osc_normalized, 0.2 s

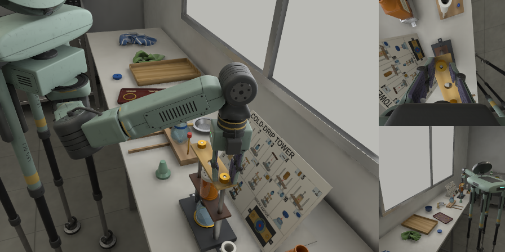R 787 -98 273, 0 0 -100, -88 -47 0, 33. Base. Camera 903 -628 785, -31 76 -57, 92 40 4

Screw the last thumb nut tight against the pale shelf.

[-0.002, -0.008, 0.003, 0.002, -0.001, 0.660, 0.46, 0.000, 0.000, 0.000]
